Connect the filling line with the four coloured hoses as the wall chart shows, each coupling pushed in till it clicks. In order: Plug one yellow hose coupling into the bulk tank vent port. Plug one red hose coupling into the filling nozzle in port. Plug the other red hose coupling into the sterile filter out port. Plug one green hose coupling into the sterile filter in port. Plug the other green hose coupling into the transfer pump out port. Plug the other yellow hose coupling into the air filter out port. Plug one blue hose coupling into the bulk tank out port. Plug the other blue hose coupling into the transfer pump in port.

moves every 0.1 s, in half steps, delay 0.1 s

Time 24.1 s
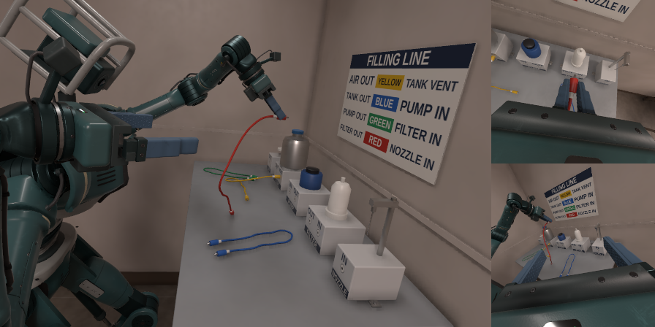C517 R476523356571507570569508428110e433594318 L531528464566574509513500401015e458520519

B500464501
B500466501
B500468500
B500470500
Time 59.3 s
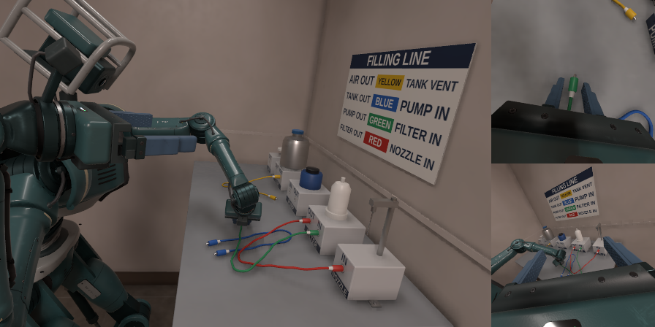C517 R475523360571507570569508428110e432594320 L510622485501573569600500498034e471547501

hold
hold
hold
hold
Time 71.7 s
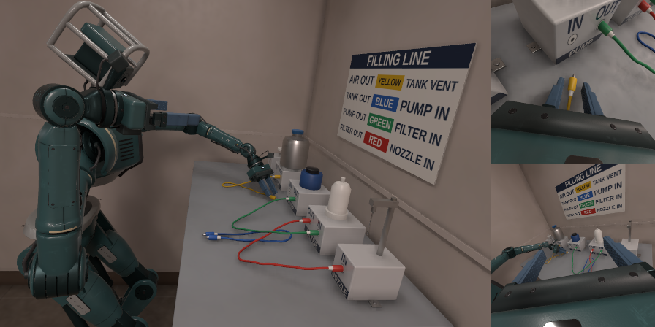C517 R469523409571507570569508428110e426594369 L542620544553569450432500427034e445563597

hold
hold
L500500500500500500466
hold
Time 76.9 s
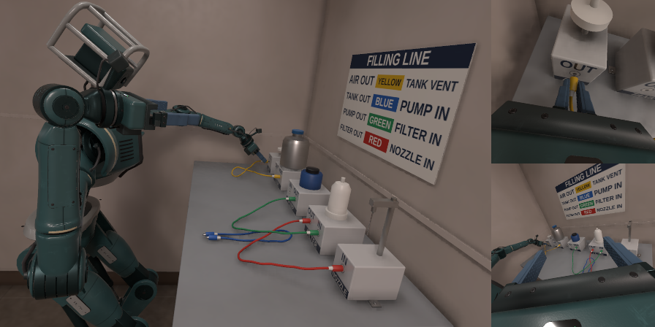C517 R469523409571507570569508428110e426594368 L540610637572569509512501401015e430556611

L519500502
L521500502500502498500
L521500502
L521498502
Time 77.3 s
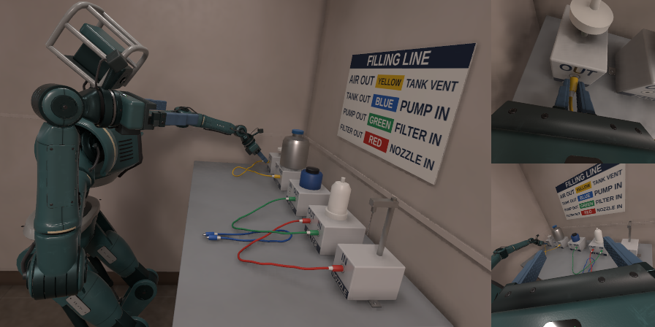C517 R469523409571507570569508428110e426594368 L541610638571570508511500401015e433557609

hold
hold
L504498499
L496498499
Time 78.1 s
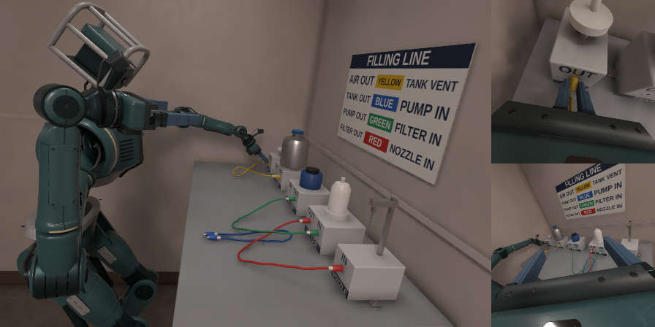C517 R469523409571507570569508428110e426594368 L542611638572569509512500401015e433557609

hold
L496498499498500500520
hold
hold
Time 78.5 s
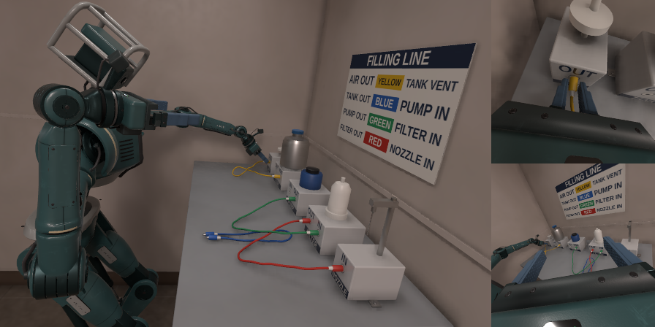C517 R469523409571507570569508428110e426594368 L542610637572569509513500401025e432557609

L500500500
hold
hold
L493488497500510500500
L486478493500518502500
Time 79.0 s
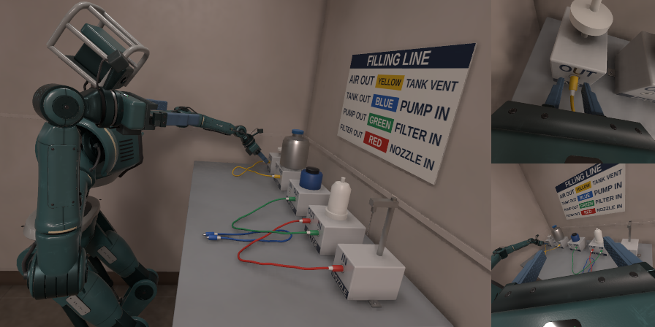C517 R469523409571507570569508428110e426594368 L542610637572569509512500401035e432557610

L478470484500526502500
L476466474500534500500
L474470464500538500500
L475478456500538500500
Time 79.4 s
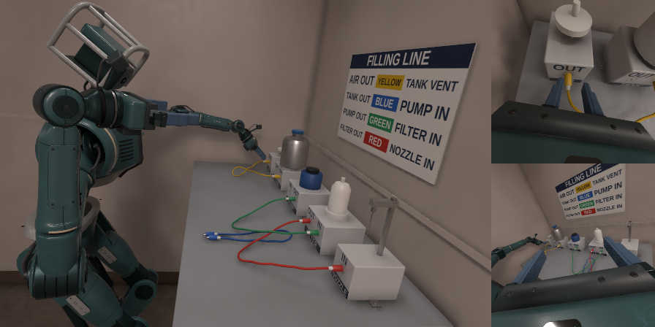C517 R469523409571507570569508428110e426594368 L538604634572569495494500400035e427556613

L475484448500538500500
L476490442500540500500
L477496437500540502500e495498505
L479500435502538502500e498496502
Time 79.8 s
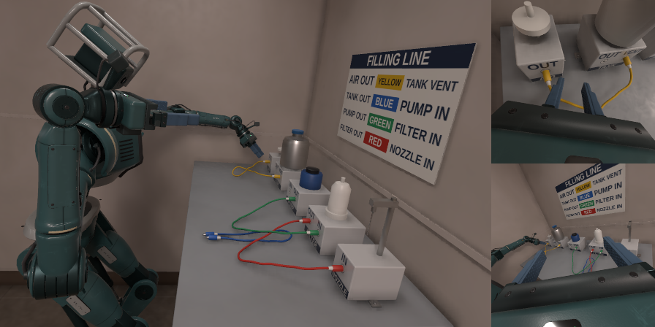C517 R469523409571507570569508428110e426594368 L533601625569569478469500405035e423557615

L480500433502538500500e500500502
L478502431500540500500e504504499
L478502433500540502500
L478500433500538502500
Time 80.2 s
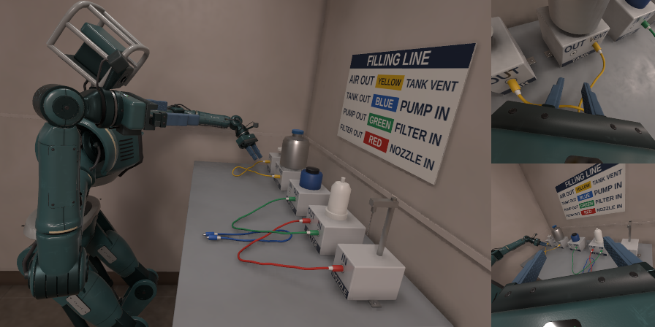C517 R469523409571507570569508428110e426594369 L528600609557570457439501420035e423556615

L476500433500538502500
L475500436500538502500
L477500435500538500500
L476500433500540500500
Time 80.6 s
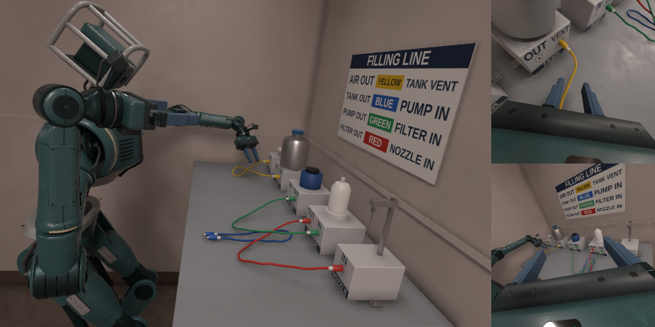C517 R469523409571507570569508428110e426594369 L523601594542571443419501441035e425557614

L477500435500540502500
L475502438500538502500
L475502438500538500500
L475500438500538500500
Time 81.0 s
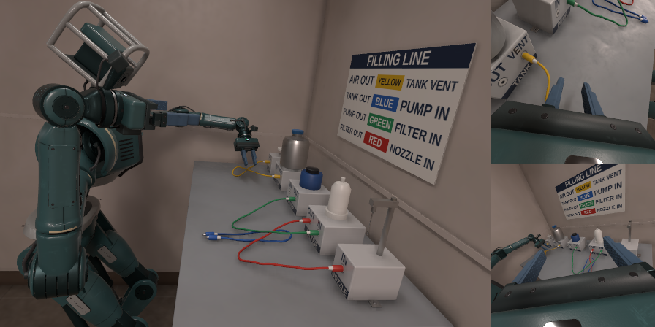C517 R469523409571507570569508428110e426594369 L517601580523571434406500467035e430558611

L475500438502538500500e527496482
L475500438502538500500e529494480
L475500438500538500500e530498478
L475502440500538502500e532496475
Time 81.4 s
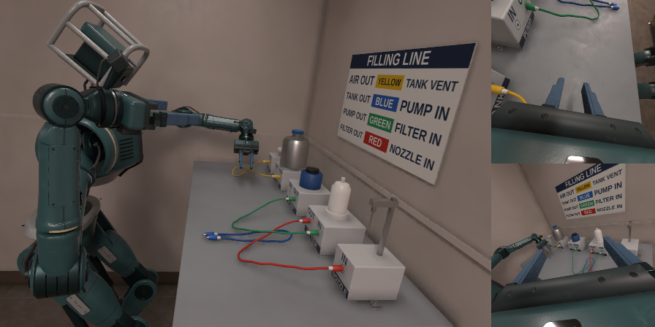C517 R469523409571507570569508428110e426594369 L512601566504572430400501495035e435557607

L475502440502538500500e533498471
L475498440502540500500
L476500442500540500500
L476500442500538500500
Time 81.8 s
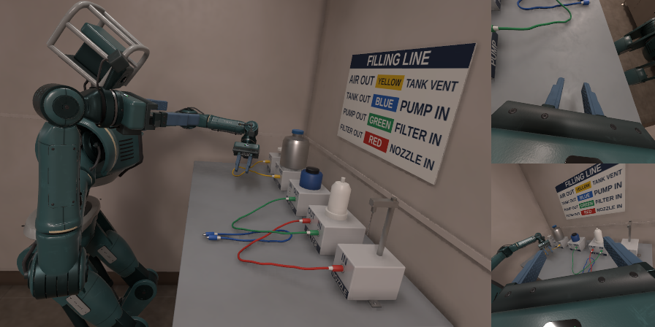C517 R469523409571507570569508428110e426594369 L507601553483572433403500525035e442557602

L476500442500538500500
L476500442502538500500
L476502444502538500500
L476500444500538500500
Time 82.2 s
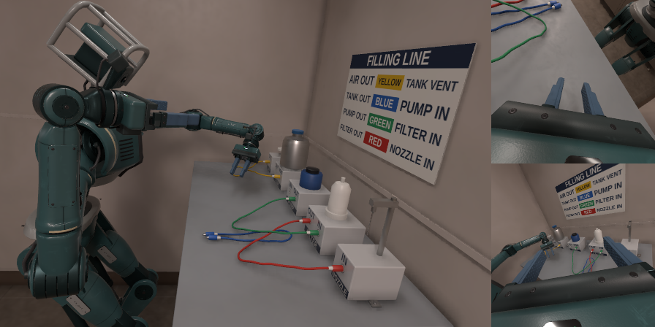C517 R469523409571507570569508428110e426594369 L502601540465573441414500551035e449557594

L476500444500538500500
L478502443502538500500
L478502443502538500500
L479500445500538500500
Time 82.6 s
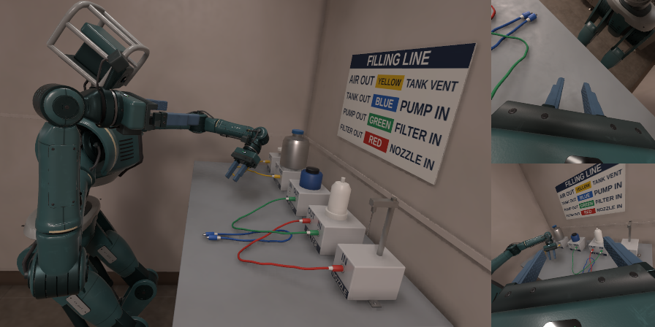C517 R469523409571507570569508428110e426594369 L497601528450573454433500574035e456557584

L479500449500536500500e524492446
L482500453502534498500
L486500462502526498500
L491502475500516500500
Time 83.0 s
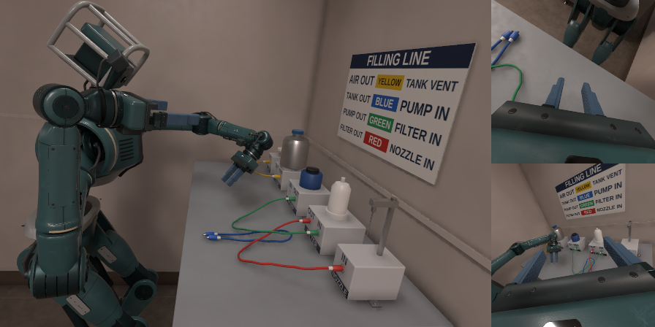C517 R469523409571507570569508428110e426594369 L493601518440573468453500588035e461556571

L496500489500508500500
hold
hold
hold
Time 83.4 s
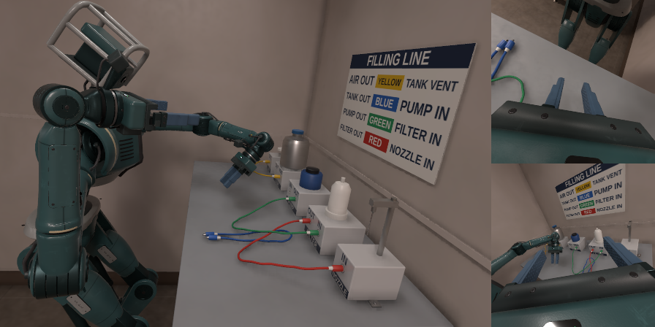C517 R469523409571507570569508428110e426594369 L491601513438574475463500593035e462556567

B500498497
B501492487
B502484474
B503477461
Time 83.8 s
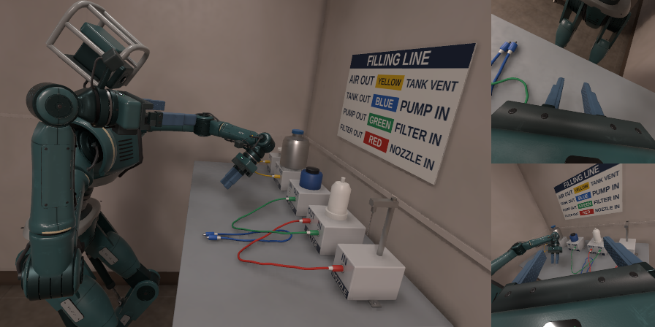C517 R468523407572507569568508427110e424594367 L492601511437574476464500593035e464556565

B503472453
B503469448
B503469447
B503471449
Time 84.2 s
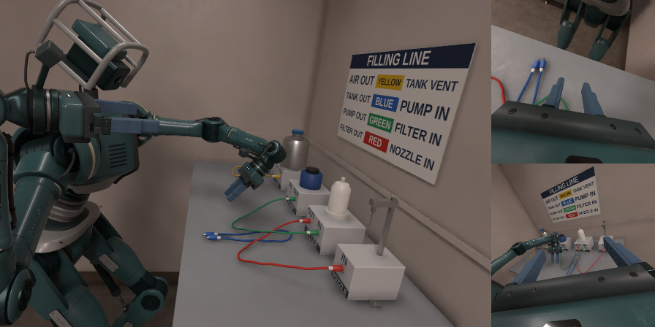C517 R459523385581507558558508419110e410594351 L496601484434574485477500597035e476556542

B503475456
B502480467
B501488480
hold
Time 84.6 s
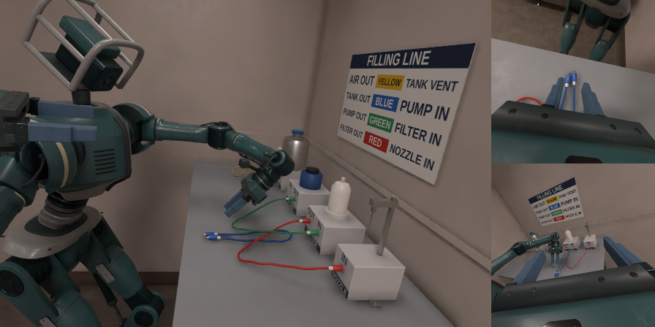C517 R446523362588507546546508411110e394594337 L497601456433574494491500600035e485556518

hold
hold
hold
hold
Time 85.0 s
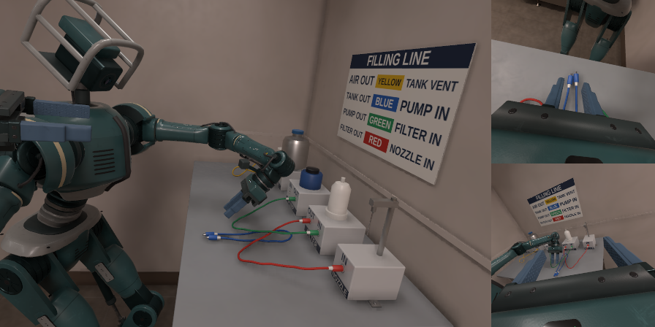C517 R446523363589507546545508411110e392594336 L497601456433574494491500600035e485556516

hold
L493518497500500500497
L484536493500500500492
L478554492
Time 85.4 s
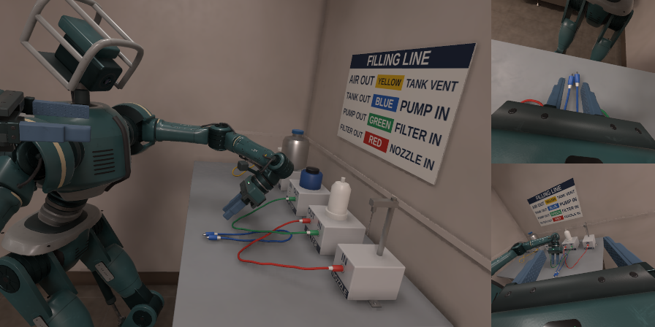C517 R445523362589507546545508411110e392594336 L496604455433574494492500600027e485557516

L476564491
L476564491
L480556492
L485544495
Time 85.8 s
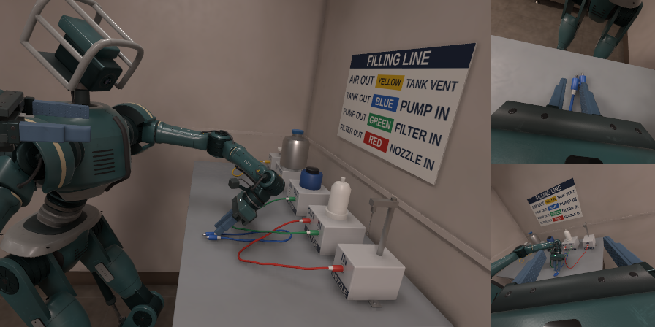C517 R445523362589507546545508411110e392594336 L491615453433574495492500600027e485563517

L489530498500502500497
L496516499
hold
L500500500
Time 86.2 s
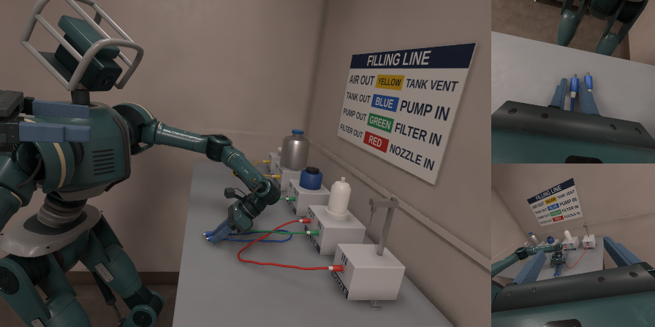C517 R445523362589507546545508411110e392594336 L489622452433574495492500600024e484567516

L500498500498500500477
hold
hold
hold
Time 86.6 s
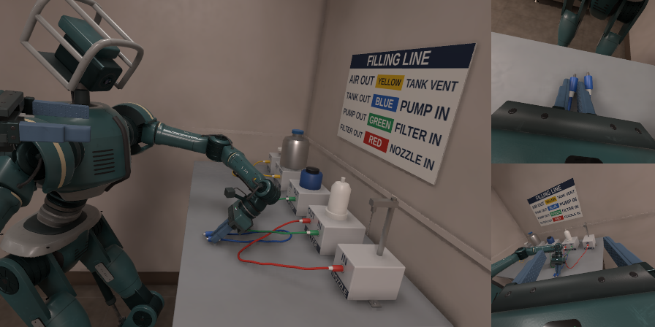C517 R445523362589507546545508411110e392594336 L489622452433574495492501600015e484567517

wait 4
L500502502
hold
L500500502
hold
hold
L500480498500492500500
L500458498500484500500
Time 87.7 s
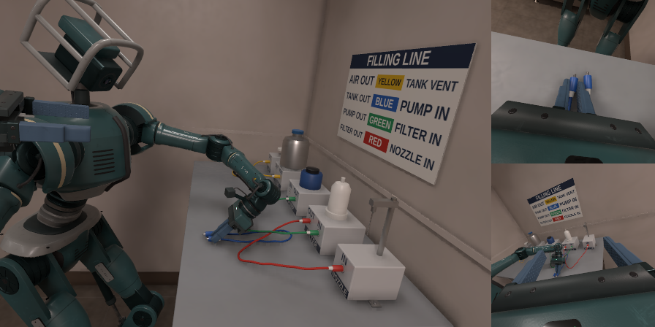C517 R445523362589507546545508411110e392594336 L489622453433574494492500600015e484567517

L502434498500474500500e502462540
L502416498500468502500
L504406499500464502500
L505404503500464500500
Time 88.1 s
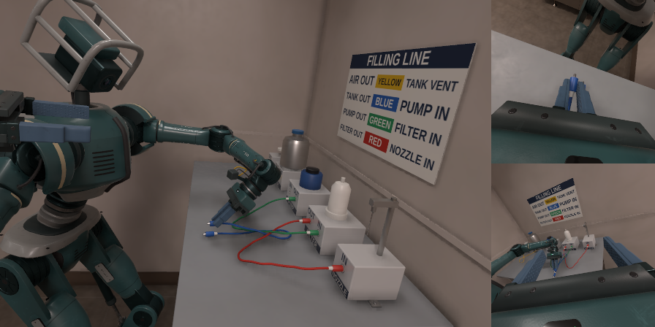C517 R445523362589507546545508411110e392594336 L489606452435574481472500596015e485560525

L506404509500464500500
L506404511500462502500
L507406513500462502500
L509406514500464500500e481452547
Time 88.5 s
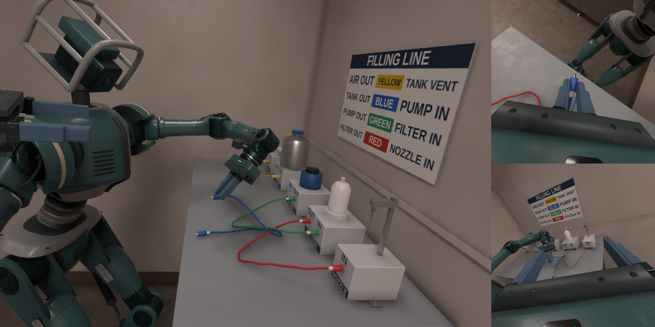C517 R445523362589507546545508411110e392594336 L491585454443574463446500584015e482551536

L509406516498464500500e479450545
L509406516498464500500
L511406516500464500500
L511406516500464500500
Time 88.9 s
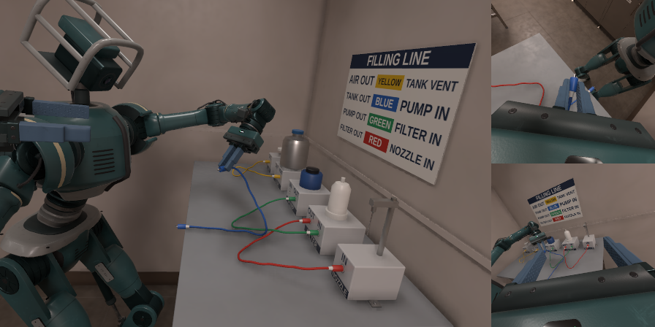C517 R445523362589507546545508411110e392594336 L493565458456573449425500566015e478541546

L512410518500462500500
L513418524500462500500
L515438532500464500500
L517458542500464500500e466480544
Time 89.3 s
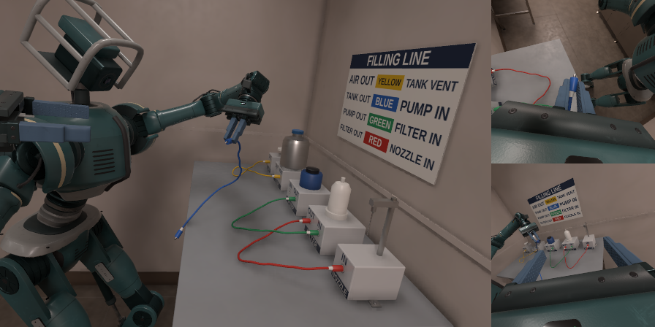C517 R445523362589507546545508411110e392594336 L496546462472574438409500542015e472533553

L521484553500464500500e462492553
L523506565500464500500e459508559
L527528574500464500500e454522564
L528538578500462500500
